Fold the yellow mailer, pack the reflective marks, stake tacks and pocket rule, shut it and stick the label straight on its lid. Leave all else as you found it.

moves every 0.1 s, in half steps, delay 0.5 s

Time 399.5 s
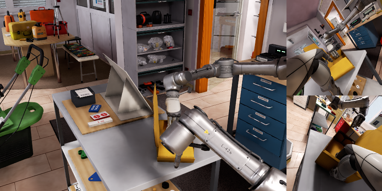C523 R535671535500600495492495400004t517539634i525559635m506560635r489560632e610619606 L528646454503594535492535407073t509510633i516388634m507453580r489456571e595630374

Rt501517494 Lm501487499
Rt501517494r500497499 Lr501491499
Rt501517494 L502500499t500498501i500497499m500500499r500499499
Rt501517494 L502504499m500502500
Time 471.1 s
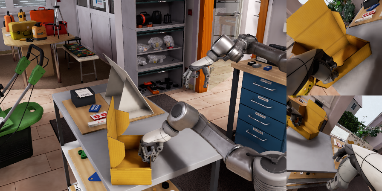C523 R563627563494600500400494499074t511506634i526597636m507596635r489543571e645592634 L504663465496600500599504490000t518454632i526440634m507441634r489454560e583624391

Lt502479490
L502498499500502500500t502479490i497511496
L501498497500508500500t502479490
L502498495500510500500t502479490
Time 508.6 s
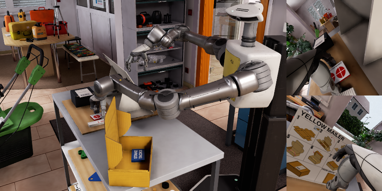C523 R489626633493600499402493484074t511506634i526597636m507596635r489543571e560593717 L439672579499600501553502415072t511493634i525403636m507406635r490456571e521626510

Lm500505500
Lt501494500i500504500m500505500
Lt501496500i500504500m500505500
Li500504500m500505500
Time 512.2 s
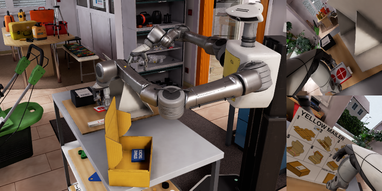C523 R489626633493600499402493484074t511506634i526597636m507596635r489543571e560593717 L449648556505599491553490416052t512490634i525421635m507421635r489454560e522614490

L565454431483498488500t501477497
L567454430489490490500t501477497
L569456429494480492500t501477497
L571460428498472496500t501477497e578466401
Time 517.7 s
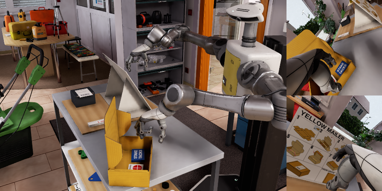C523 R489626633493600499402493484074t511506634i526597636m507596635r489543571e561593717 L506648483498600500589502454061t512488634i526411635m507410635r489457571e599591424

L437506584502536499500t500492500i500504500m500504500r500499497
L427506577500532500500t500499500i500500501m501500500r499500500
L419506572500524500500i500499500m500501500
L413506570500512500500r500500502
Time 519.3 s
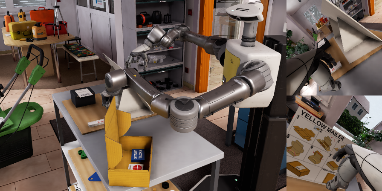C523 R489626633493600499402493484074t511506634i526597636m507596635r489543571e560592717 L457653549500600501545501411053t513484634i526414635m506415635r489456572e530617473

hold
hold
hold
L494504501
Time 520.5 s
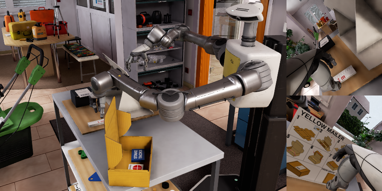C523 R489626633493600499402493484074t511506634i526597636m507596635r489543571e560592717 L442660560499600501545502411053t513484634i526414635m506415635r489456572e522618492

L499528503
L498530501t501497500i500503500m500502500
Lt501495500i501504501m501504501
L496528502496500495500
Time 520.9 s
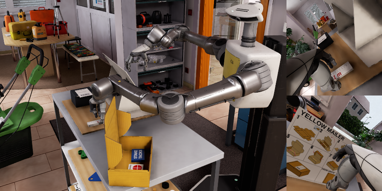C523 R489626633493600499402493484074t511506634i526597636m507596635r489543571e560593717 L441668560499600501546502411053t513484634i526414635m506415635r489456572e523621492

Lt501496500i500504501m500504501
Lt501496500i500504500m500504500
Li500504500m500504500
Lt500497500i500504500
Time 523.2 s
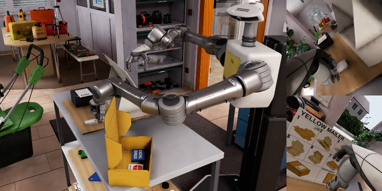C523 R489626633493600499402493484074t511506634i526597636m507596635r489543571e560593717 L441669561497600504546505412028t516464634i525418635m507421635r489456572e523623492

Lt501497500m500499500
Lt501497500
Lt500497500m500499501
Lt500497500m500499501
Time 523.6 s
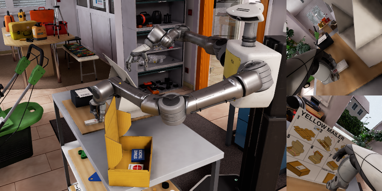C523 R489626633493600499402493484074t511506634i526597636m507596635r489543571e560593717 L441669561497600504546505412024t517460634i525417635m507421635r489456572e523623492

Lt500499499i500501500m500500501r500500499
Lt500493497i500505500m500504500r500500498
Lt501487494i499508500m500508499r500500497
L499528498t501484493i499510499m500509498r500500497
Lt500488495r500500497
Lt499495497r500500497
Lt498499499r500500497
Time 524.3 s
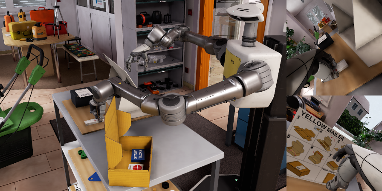C523 R489626633493600499402493484074t511506634i526597636m507596635r489543571e560593717 L441669561498600504547505412020t518455634i525416635m507420634r489456572e523623492

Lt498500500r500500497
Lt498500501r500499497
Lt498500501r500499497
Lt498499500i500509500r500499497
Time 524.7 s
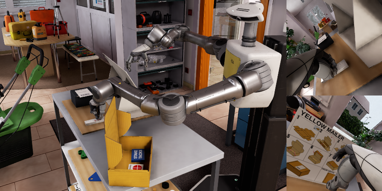C523 R489626633493600499402493484074t511506634i526597636m507596635r489543571e560593717 L441669561498600504547505412001t521440628i525418634m507428633r489456568e523623492

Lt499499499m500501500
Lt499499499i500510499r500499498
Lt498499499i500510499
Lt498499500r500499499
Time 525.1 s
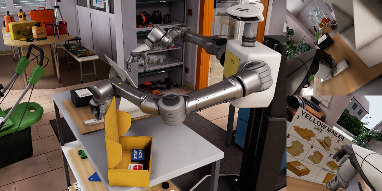C523 R489626633493600499402493484074t511506634i526597636m507596635r489543571e560593717 L441669561498600504547505412000t521439627i525418634m507429632r489456564e523623493

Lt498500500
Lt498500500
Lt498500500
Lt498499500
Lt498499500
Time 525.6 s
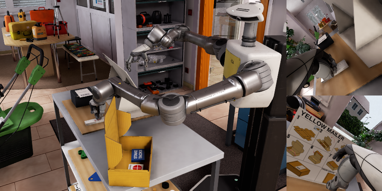C523 R489626633493600499402493484074t511506634i526597636m507596635r489543571e560593717 L441669561498600505547505412000t521438627i525418634m507430632r489454560e523623492

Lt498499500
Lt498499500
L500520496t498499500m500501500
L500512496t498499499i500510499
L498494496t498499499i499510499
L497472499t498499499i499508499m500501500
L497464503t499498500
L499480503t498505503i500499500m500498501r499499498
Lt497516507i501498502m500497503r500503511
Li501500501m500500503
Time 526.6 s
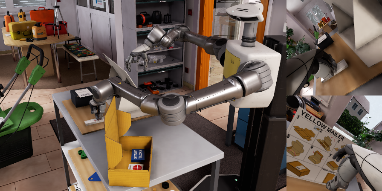C523 R489626633493600499402493484074t511506634i526597636m507596635r489543571e560593717 L442669560499600503547504412000t521437627i525424634m507431632r489454560e523623492

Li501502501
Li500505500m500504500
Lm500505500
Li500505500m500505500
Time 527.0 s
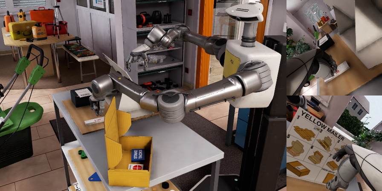C523 R489626633493600499402493484074t511506634i526597636m507596635r489543571e560592717 L442663560499600502546502411000t521440629i525426634m507430633r489453559e523620492

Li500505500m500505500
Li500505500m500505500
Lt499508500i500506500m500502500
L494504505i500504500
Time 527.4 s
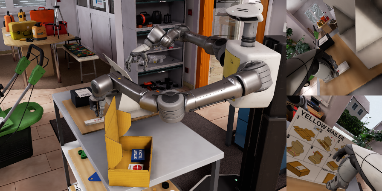C523 R489626633493600499402493484074t511506634i526597636m507596635r489543571e560592717 L442663560499600501546502411007t518454634i526429635m507432635r489457571e523619492

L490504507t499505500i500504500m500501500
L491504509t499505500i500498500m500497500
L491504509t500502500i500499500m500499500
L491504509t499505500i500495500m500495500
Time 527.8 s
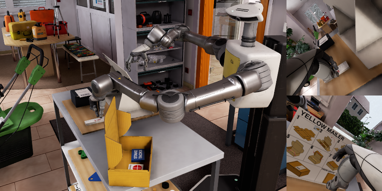C523 R489626633493600499402493484074t511506634i526597636m507596635r489543571e560592717 L442663560499600501546502411002t518454634i526434635m507438635r489457571e523619492

L491506509500502500500t500501500i500499500m500499500
L490506507t499504500i500496500m500496500
L488504508t500501500i500499500m500499500
L489504509t499504500i500496500m500496500
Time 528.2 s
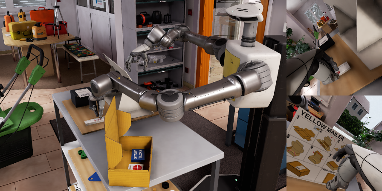C523 R489626633493600499402493484074t511506634i526597636m507596635r489543571e560592717 L441663561499600501546502411008t516462634i526437635m507437635r489457571e522619493

L491504509t500501500i500499500m500499500
L491504509t499504500i500496500m500496500
L488504508t500501500i500499500m500499500
L488504508t499504500i500496500m500496500
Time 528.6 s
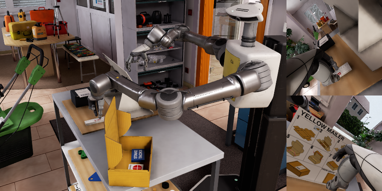C523 R489626633493600499402493484074t511506634i526597636m507596635r489543571e560592717 L439663562499600502546502411015t516465634i526434635m507434635r489457571e521619496

L490504507t499506500i500494500m500494500
Lt499509500i500491500m500490500
L495504504t498511500i500489500m500489500
Lt498510500i500490500m500490500
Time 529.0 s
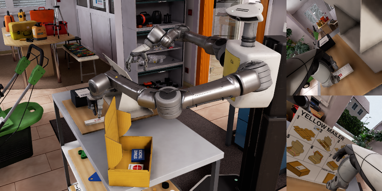C523 R489626633493600499402493484074t511506634i526597636m507596635r489543571e560592717 L438663564499600502546502411021t515468635i526431635m507431635r489457571e521618498

hold
hold
hold
L495510502t500500499i500501500
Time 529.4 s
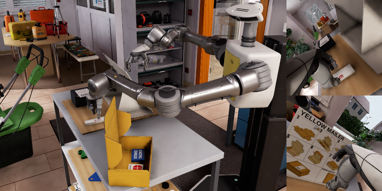C523 R489626633493600499402493484074t511506634i526597636m507596635r489543571e560592717 L437663564499600502546502411036t514475635i526423635m507423635r489457571e520618500

L493516503t500503499i500497500m500497500
L493526503
L495532502
L496536502
L496534502
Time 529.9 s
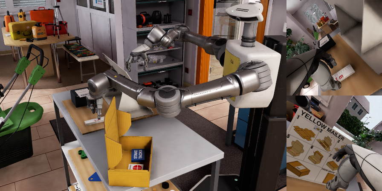C523 R489626633493600499402493484074t511506634i526597636m507596635r489543571e560592717 L437663565499600502546502411052t513484635i526415635m507415635r489457571e520618500

L496524502
L495512502
hold
hold
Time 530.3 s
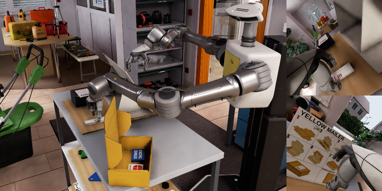C523 R489626633493600499402493484074t511506634i526597636m507596635r489543571e560592717 L437668565499600502546502411058t513486634i526412635m507412635r489457571e521620501

Lt500497501i500502500m500502500
Lt501494501i500505500m500505500
Lm500505500
Lt501495500i500505500m500505500
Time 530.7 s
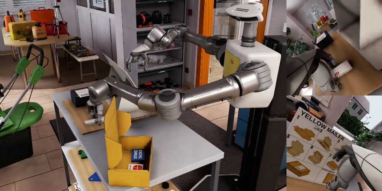C523 R489626633493600499402493484074t511506634i526597636m507596635r489543571e560592717 L437672565499600501546502411058t513486634i526412635m507412635r489457571e521622502

Lt501495500i500505500m500505500
Li500505500m500505500
Lt501495500i500505500m500505500
Li500505500m500505500
Lt501494500i500505500m500505500
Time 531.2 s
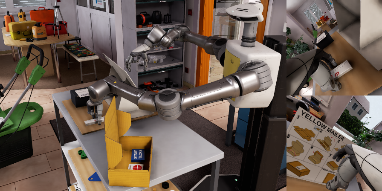C523 R489626633493600499402493484074t511506634i526597636m507596635r489543571e560593717 L437671565499600501546501411053t513485635i526416635m507416635r489457571e521622502

Lt501493500i500505500m500505500
Lt501493500i500505500m500505500
Lt501492499i500505500m500505500
Lt501491499i500505500m500505500
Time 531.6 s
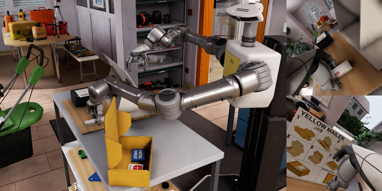C523 R489626633493600499402493484074t511506634i526597636m507596635r489543571e560593717 L437671565499600501546501411046t513484635i526422635m507422635r489457571e521622502

Lt501491500i500506500m500506500
Lt501493500i500506500m500506500
Lt501494499i500502499m500502499
Lt501487497i499505498m499505497r500499498
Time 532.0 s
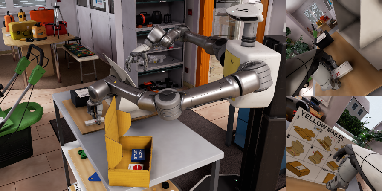C523 R489626633493600499402493484074t511506634i526597636m507596635r489543571e560593717 L437671565499600501546501411038t513482635i526428636m507428636r489457571e521622502

Lt502479495i498508497m499508496r500500497
Lt502476494i498509497m499509496r500500497
Lt502476494i498510497m500510496r500500497
L495504504t502476494r500500497
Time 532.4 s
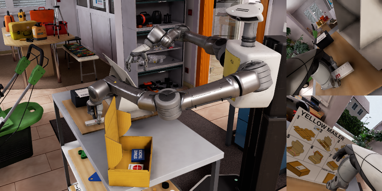C523 R489626633493600499402493484074t511506634i526597636m507596635r489543571e560593717 L437671565499600501546501411029t514478635i526433636m507433636r489457571e521622502

L495494504t502477494i499511497r500500497
L495484504t502477495r500500497
L496466502t502477495r500499497
L496456502t502477495r500499497
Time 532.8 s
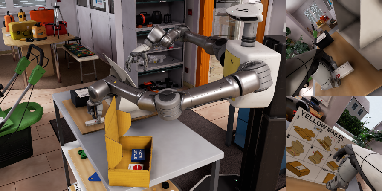C523 R489626633493600499402493484074t511506634i526597636m507596635r489543571e560593717 L437671565499600501546501411027t514477634i525433635m506433635r489457568e521622502

L496470502t502477494r500499497
L495490502t502477494r500499498
Lt502477494
Lt502477494r500498499
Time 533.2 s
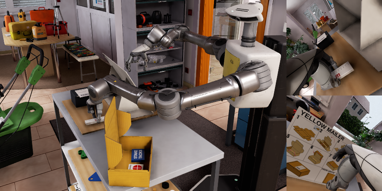C523 R489626633493600499402493484074t511506634i526597636m507596635r489543571e560593717 L437669565499600501546502411027t514476634i526434636m507433635r489456565e521621502

L499500498t502477494
L517470479497496499500t502477494e514484430
L536438459497492497500t502477494e523468397
L549424445494484496500t502477494
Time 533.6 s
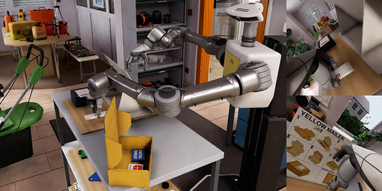C523 R489626633493600499402493484074t511506634i526597636m507596635r489543571e560592717 L437663565499600501546502411027t514476634i526434636m507433635r489455561e520618501

L555428442492478493500t502477494
L559436440489476490500t502477494
L560438440486474489500t502477494
L562440439485474487500t502477494
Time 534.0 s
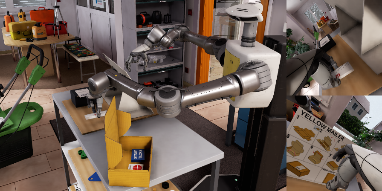C523 R489626633493600499402493484074t511506634i526597636m507596635r489543571e560593717 L438660563499600501547501412027t514476634i526433636m507433635r489453560e521617497

L565442440487474486500t502477494
L568444436490476487500t502477494
L569448435490474487500t502477494
L571452435492474488500t502477494
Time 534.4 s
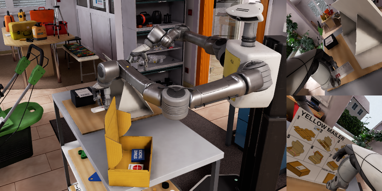C523 R489626633493600499402493484074t511506634i526597636m507596635r489543571e561592717 L451644550503600495559495419027t514476634i526434636m507433635r489453560e526609479

L572456432494474492500t502477494
L573460429498474495500t502477494
L577468428498474496500t502477494e597462410
L577478423501474502500t502477494
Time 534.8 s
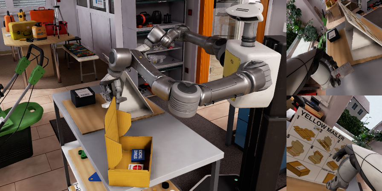C523 R489626633493600499402493484074t511506634i526597636m507596635r489543571e561592718 L465632537512599488572483433027t514476634i526433636m507433635r489453560e532600466

L573490418502474505500t502477494
L563508412506476508500t502477494
L551528409505476511500t502477494
L526550411504474514500t502477494
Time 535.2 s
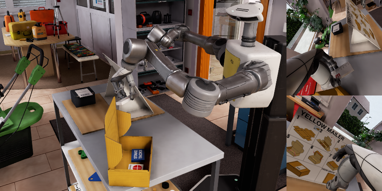C523 R489626633493600499402493484074t511506634i526597636m507596635r489543571e561592718 L481622522519597488583478448027t514476634i526433636m507433635r489453560e544592452

L501566416504474514500t502477494
L479578424504474514500t502477494
L462582432502476514500t502477494
L455586439501482513500t502477494
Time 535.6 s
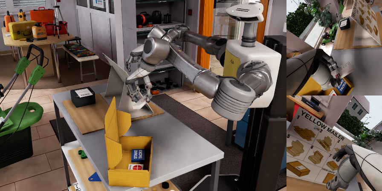C523 R489626633493600499402493484074t511506634i526597636m507596635r489543571e561593718 L497619504516599494592483464027t514476634i526433636m507433635r489453560e565588436

L452590447500488509500t502477494
L461596463499494507500t502477494e519524494
L473598479t502477494
L485594491t502477494
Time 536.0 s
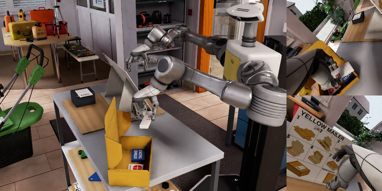C523 R489626633493600499402493484074t511506634i526597636m507596635r489543571e561593718 L499632486506600499598494482027t514476634i526433636m507433635r489453560e585588427

L493586499t502477494
L496568502t502477494
L497550503t502483496i498509497m499508497
L499526503t500494499i499503499m500503499
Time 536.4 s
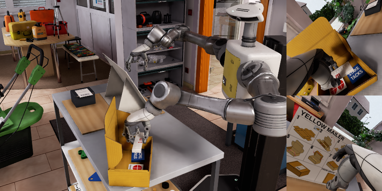C523 R489626633493600499402493484074t511506634i526597636m507596635r489543571e561593718 L490650475499600500600501491027t514476634i526433636m507433635r489453560e587596426

Lt500501500i500499500m500499500
hold
L496504502t500501500i500499500m500499500
Li500499500m500499500
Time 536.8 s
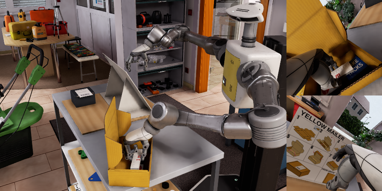C523 R489626633493600499402493484074t511506634i526597636m507596635r489543571e561593718 L488667473498600500600502491027t514476634i526433636m507433635r489453560e586605426

Lt500502500i500497500m500497500
Lt499505500i500492500m500492500r500501503
Lt499506500i500489500m500490500r500503506
Lt500502500r500503507
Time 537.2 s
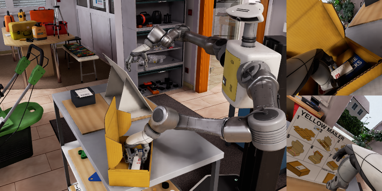C523 R489626633493600499402493484074t511506634i526597636m507596635r489543571e561593718 L489670473498600500600502491030t514478635i526432636m507432636r489453560e586606426

Lt500499500r500502507
Lt501496500r500501505
Li499500500m499500500
Lt501497500r500500502
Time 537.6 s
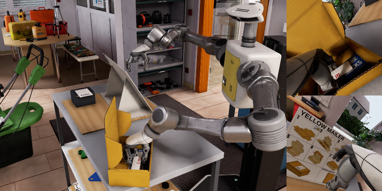C523 R489626633493600499402493484074t511506634i526597636m507596635r489543571e561593717 L489670473498600500600502491035t514480634i526429636m507428636r489453561e586606426

hold
hold
hold
hold
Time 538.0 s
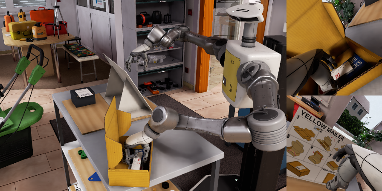C523 R489626633493600499402493484074t511506634i526597636m507596635r489543571e561593718 L489670473498600500600502491045t513481634i526420636m507420636r489457569e586606426

L499502503
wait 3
L498460501
L500416500502500499500
L504396494508500499500
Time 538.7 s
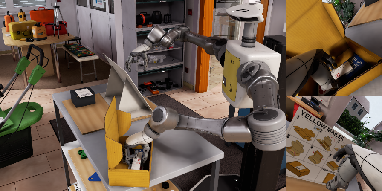C523 R489626633493600499402493484074t511506634i526597636m507596635r489543571e561593718 L489670473498600500600502491042t514479634i525420636m507420636r489457571e586606426

L504398485514500498500
L503398477519500498500
L502400471521500497500m500499500
L499404465523500496500t500501500i500499500
L498406461523500496500
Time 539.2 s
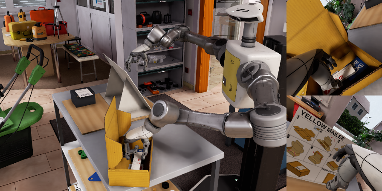C523 R489626633493600499402493484074t511506634i526597636m507596635r489543571e561593718 L489661473498600500600502491042t514479634i525420636m507421636r489457571e587601426

L494406457523500496500t500503500i500497500m500497500
L491414460521500497500
L491448476513500499500
L495484494
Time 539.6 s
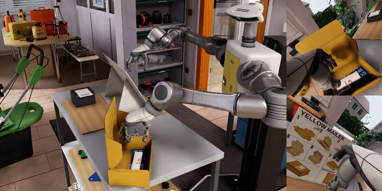C523 R489626633493600499402493484074t511506634i526597636m507596635r489543571e561593718 L491639468499599513600502492042t514479634i525420636m507420636r489457571e594587425

hold
hold
hold
hold
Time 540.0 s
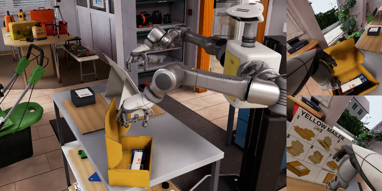C523 R489626633493600499402493484074t511506634i526597636m507596635r489543571e561593718 L490619460501596529600501492047t513481634i525418636m507418636r489457571e597581426

L495506502
hold
hold
hold
B499501500
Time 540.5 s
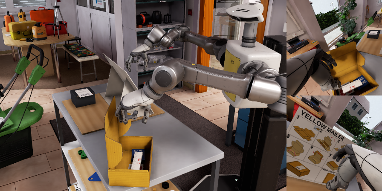C523 R489626633493600499402493484074t511506634i526597636m507596635r489543571e561593718 L490616459501595531600501492048t513481634i525417636m507417636r489457571e597580426

B495509500
B488521500
B481534499
L504504494502500499500 B476543499
B476544500
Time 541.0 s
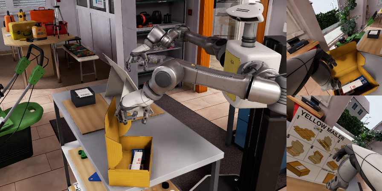C523 R489626633493600499402493484074t511506634i526597636m507596635r489543571e561593718 L490617459501595531600501492048t513481634i525417636m507417636r489457571e597580426

L495504504 B479538500
B486526500
B494511500
hold
